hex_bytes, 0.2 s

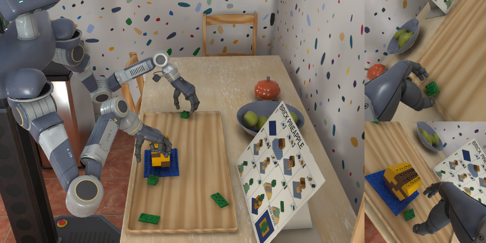R -119 881 1168, 1 100 -9, 93 3 37, 79, tips 15 0 124, 24 94 126, 6 94 125, -10 41 62, -22 39 56. L -5 944 1590, 0 100 0, -91 0 41, 51, tips 15 -14 124, 24 -79 125, 6 -79 125, -10 -40 66, -21 -39 60. Base. Camera 1734, -1 54 84, 100 2 0

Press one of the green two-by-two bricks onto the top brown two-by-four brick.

7CF7B59AA7C689370E2D58008008008008008008008008008007FD8117FF7FD80F800800800800800800798800800800800800800800800800800800800800800800800800800
